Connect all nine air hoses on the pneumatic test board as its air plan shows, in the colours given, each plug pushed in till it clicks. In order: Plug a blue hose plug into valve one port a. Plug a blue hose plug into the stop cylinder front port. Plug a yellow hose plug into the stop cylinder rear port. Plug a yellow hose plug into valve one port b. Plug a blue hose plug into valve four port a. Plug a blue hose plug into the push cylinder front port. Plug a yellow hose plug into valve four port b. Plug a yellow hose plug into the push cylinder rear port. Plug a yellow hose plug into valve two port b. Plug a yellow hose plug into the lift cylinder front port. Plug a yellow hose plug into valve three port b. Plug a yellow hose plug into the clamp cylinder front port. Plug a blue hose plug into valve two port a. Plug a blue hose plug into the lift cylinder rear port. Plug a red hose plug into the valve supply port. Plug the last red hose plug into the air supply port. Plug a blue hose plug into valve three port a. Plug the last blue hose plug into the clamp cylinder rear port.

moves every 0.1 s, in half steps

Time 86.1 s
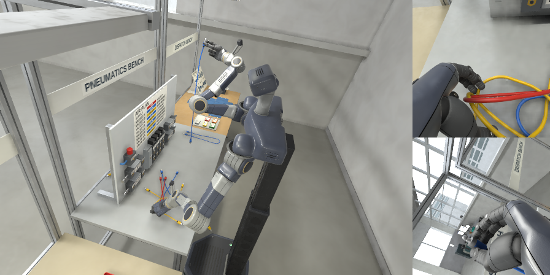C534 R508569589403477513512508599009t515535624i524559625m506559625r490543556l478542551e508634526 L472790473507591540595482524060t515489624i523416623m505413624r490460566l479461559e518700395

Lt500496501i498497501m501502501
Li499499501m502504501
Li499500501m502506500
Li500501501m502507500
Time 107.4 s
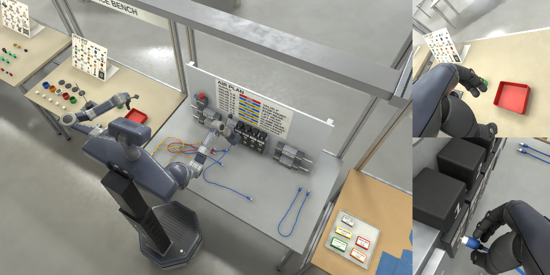C557 R522944533506592540583517447016t512531625i523561624m507564625r490543556l478542551e455920464 L344899580498600505520505402050t515485625i524420626m507421626r490460566l479461559e283847508

R498502493502502499500i501506501r500498507l501498506
Ri500500501l501499503
R501500498500500500500t501500500r500500504
Rr500500502l500500502
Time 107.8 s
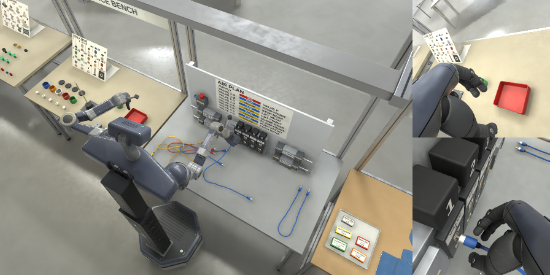C557 R521944532508591542583517447025t514527624i523567626m507566625r490541563l479540556e454921463 L344899580498600505520505402050t515485625i524420626m507421626r490460566l479461559e283847508

R501498496r500500502
Rr500500502
R501498498r500500502l500500502
R501498498
hold
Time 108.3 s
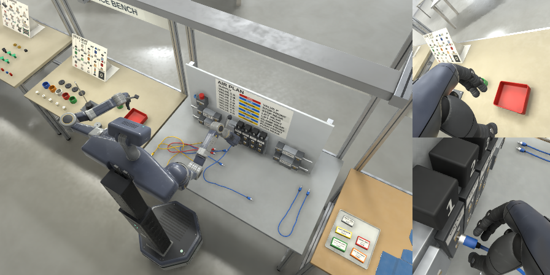C557 R521944532508591542583517447024t515527625i523566626m507566625r490541566l478540559e454921463 L344898580498600505520505402050t515485625i524420626m507421626r490460566l479461559e283847508

Rl501499501
hold
Rt500506500i500494500m500495500
R499498496
R500498494i500494500m500495500
Rt500505500i500494500m500495500
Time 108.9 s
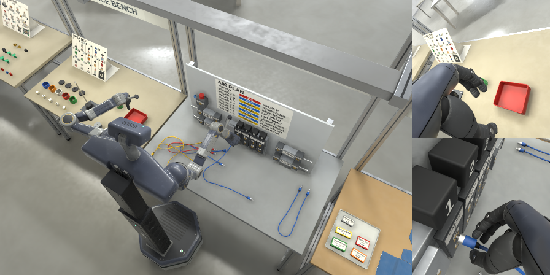C557 R521944532508591542583517447014t515532625i523561626m507562625r490541566l479539560e454921463 L344899580498600505520505402050t515485625i524420626m507421626r490460566l479461559e283847508

Rt500505500i500494500m500495500
Rt500505500i500499499m500495500
Rt500500499m500495500
Rm500495500
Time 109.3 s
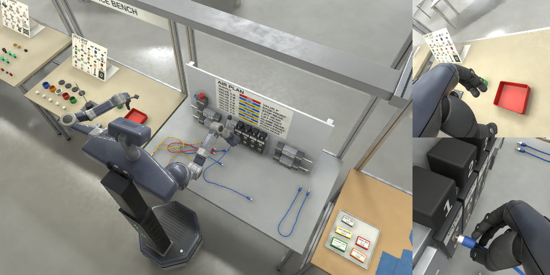C557 R521944532508591542583517447009t514534625i524559626m507557625r490541566l479539560e454921463 L344898580498600505520505402050t515485625i524420626m507421626r490460566l479461559e283847508

R501500498m500495500
R500502500t501500500m500494500
Rt501505499i500499500m499498499
Rt502513496i499494498m499494496r500500497l500500498
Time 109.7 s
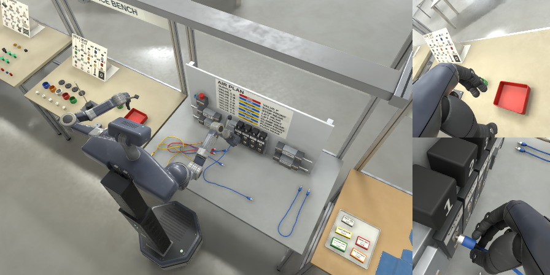C557 R521944532508591542583517447008t514533624i524559625m507552626r490541566l479539560e454921463 L344898580498600505520505402050t515485625i524420626m507421626r490460566l479461559e283847508

Rt503521493i499491497m499491494
Rt503523491i498489496m499489493r500500497l501500497
Rm499489494r500500497l501500497
Rt504526489i498487495m498487493r500500497
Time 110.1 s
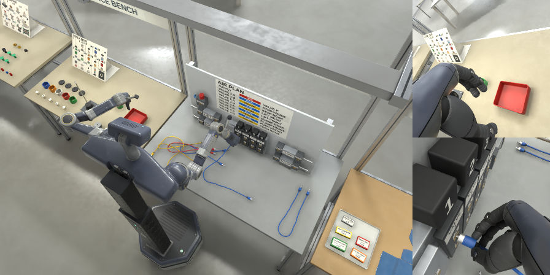C557 R521944532508591542583517447005t514536624i523558625m507553625r490540563l479539557e454921463 L344899580498600505520505402050t515485625i524420626m507421626r490460566l479461559e283847508

R502498501t503522492i498490496m498489494r500500497l500500497
R503496503r500500497
R504496507t504523491i498489496m501488494l500500498
R509496513t505526489i498487495m501487493r500501497l500501498
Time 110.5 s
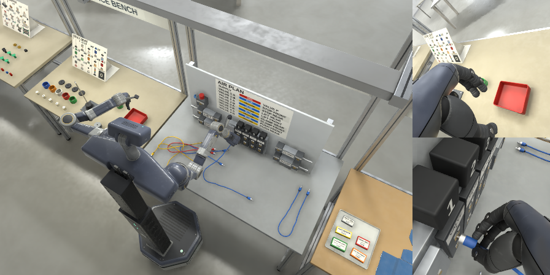C557 R521944533508591541583517447004t513536624i523558625m505553625r490540559l479539554e454921464 L344898580498600505520505402050t515485625i524420626m507421626r490460566l479461559e283847508

R514496518t505529487i498486495m500485492
R517496523t505530486i497485494m499484491
R513498520r499501498l500501499
Rt505531486
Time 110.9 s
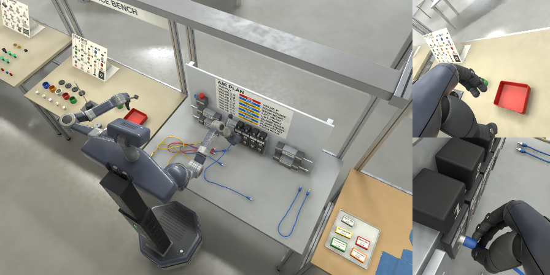C557 R522944534507591540583517446004t513536624i522557625m507552625r490541557l479540552e456919466 L344898579498600505520505402050t515485625i524420626m507421626r490460566l479461559e284847508

hold
Ri499485494r500502499l500501499 L505502503500500500500
R510498517
hold
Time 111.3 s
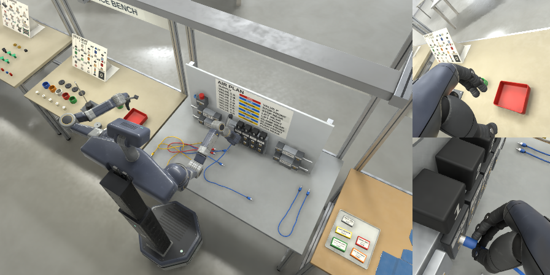C557 R522944534507591540583517446004t513536624i524557625m507552625r490543556l478541551e456919466 L344898579499600505520505402050t515485625i524420626m507421626r490460566l479461559e283847508

R507498514
R502498509
R498498501
R494498498
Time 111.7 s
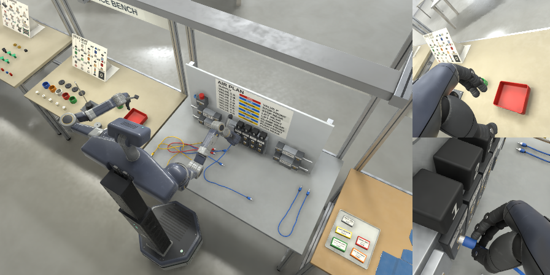C557 R522944533508591541583517446004t513536624i524557625m507553625r490543556l478542551e455920465 L344898579498600505520505402050t515485625i524420626m507421626r490460566l479461559e283847508

R493498496
hold
hold
hold
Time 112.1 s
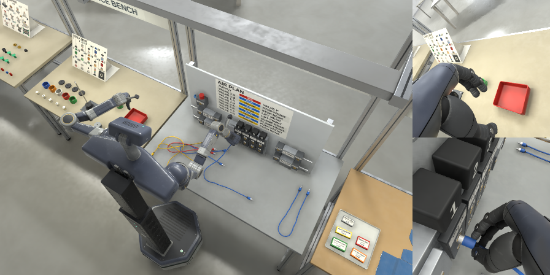C557 R522944533508591542583517446004t513536624i525557625m507553625r490543556l478542551e455921464 L344899580498600505520505402050t515485625i524420626m507421626r490460566l479461559e283847508

Rt505531486m498483491
Rt504524490i497490496m498489494r500499502l500499501
Rt503506497i499500499m500503498r500497504l501499503
Rt502492500i501509500m501514499r500498506l500499505
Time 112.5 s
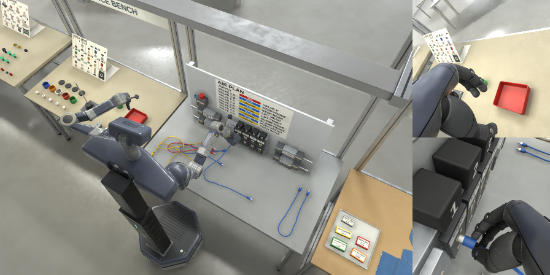C557 R522944533508590542583517447005t513536624i524559625m506554625r490542557l478541552e454921464 L344899580498600505520505402050t515485625i524420626m507421626r490460566l479461559e283847508

Rt502488501i500510500m501515500l501499505
Rt501487502i500509501m500513501r500500503l500499503
Rt500494501i499504501m500505501r500500502l500500502
Ri499500500r500500502l500500502
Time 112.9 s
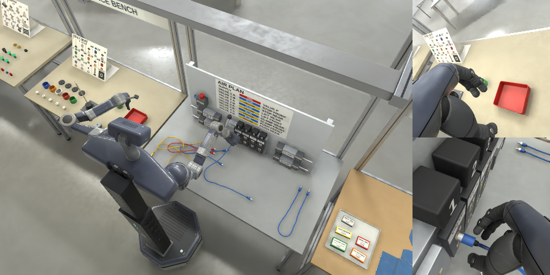C557 R521944533508591542583517447029t515525625i524569626m507569625r490541562l478540557e454921464 L344899580498600505520505402050t515485625i524420626m507421626r490460566l479461559e283847508

R501498496m500499500r500500502
R498480485t500501500r500500502
R493460471r500500502l501500501
R495446449499492498500
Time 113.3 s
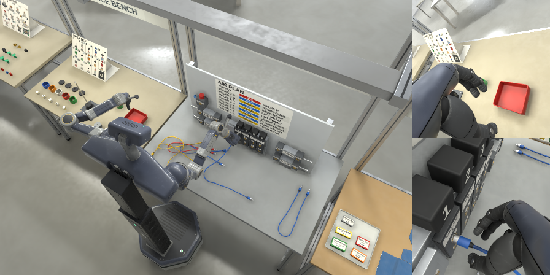C557 R520940530508591542583517447027t515526625i523568625m506568625r490541565l478540558e454921463 L344899580498600505520505402050t515485625i524420626m507421626r490460566l479461559e283847508

R500444430495482495500r500499501
R507454421492474492500l500499501
R511468420490470491500
R515476421490470491500
